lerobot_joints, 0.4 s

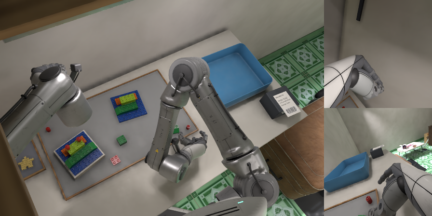R joints 107 27 -126 135 -93 99 85, 382 -278 58, 70 -40 -59, -50 -86 -1, 47, tips 12 8 134, 16 94 135, 7 47 80, -11 43 71. L joints 132 58 -107 102 -112 60 -28, 697 83 378, 63 -53 -57, -64 -77 0, 0, tips 17 -43 133, 19 -56 136, 7 -47 74, -11 -45 66. Torso joints 549. Camera 160 162 1065, 33 -35 -88, -56 -82 12
{"right_j1.pos": 107.4, "right_j2.pos": 26.9, "right_j3.pos": -126.4, "right_j4.pos": 135.4, "right_j5.pos": -92.8, "right_j6.pos": 99.2, "right_j7.pos": 84.6, "right_grip.pos": 45, "right_thumb_x.pos": 11.6, "right_thumb_y.pos": 7.7, "right_thumb_z.pos": 133.9, "right_index_x.pos": 16.3, "right_index_y.pos": 93.9, "right_index_z.pos": 135.5, "right_middle_x.pos": 7.0, "right_middle_y.pos": 47.3, "right_middle_z.pos": 80.1, "right_ring_x.pos": -10.7, "right_ring_y.pos": 43.4, "right_ring_z.pos": 70.8, "left_j1.pos": 132.3, "left_j2.pos": 58.2, "left_j3.pos": -106.7, "left_j4.pos": 102.1, "left_j5.pos": -111.9, "left_j6.pos": 59.7, "left_j7.pos": -28.3, "left_grip.pos": 0, "left_thumb_x.pos": 17.3, "left_thumb_y.pos": -42.9, "left_thumb_z.pos": 133.5, "left_index_x.pos": 18.6, "left_index_y.pos": -55.9, "left_index_z.pos": 135.5, "left_middle_x.pos": 6.6, "left_middle_y.pos": -47.1, "left_middle_z.pos": 74.0, "left_ring_x.pos": -11.1, "left_ring_y.pos": -44.9, "left_ring_z.pos": 65.6, "t1.pos": 548.7}

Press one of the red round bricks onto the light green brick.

{"right_j1.pos": 106.1, "right_j2.pos": 29.0, "right_j3.pos": -129.8, "right_j4.pos": 132.7, "right_j5.pos": -99.2, "right_j6.pos": 98.0, "right_j7.pos": 80.1, "right_grip.pos": 29, "right_thumb_x.pos": 13.9, "right_thumb_y.pos": 19.7, "right_thumb_z.pos": 133.9, "right_index_x.pos": 16.3, "right_index_y.pos": 79.8, "right_index_z.pos": 135.5, "right_middle_x.pos": 7.0, "right_middle_y.pos": 47.3, "right_middle_z.pos": 79.7, "right_ring_x.pos": -10.7, "right_ring_y.pos": 43.2, "right_ring_z.pos": 70.9, "left_j1.pos": 132.3, "left_j2.pos": 58.2, "left_j3.pos": -106.7, "left_j4.pos": 102.1, "left_j5.pos": -111.9, "left_j6.pos": 59.7, "left_j7.pos": -28.3, "left_grip.pos": 0, "left_thumb_x.pos": 18.3, "left_thumb_y.pos": -45.7, "left_thumb_z.pos": 132.6, "left_index_x.pos": 18.9, "left_index_y.pos": -52.0, "left_index_z.pos": 134.3, "left_middle_x.pos": 6.6, "left_middle_y.pos": -47.1, "left_middle_z.pos": 74.2, "left_ring_x.pos": -11.1, "left_ring_y.pos": -44.2, "left_ring_z.pos": 66.2, "t1.pos": 548.7}
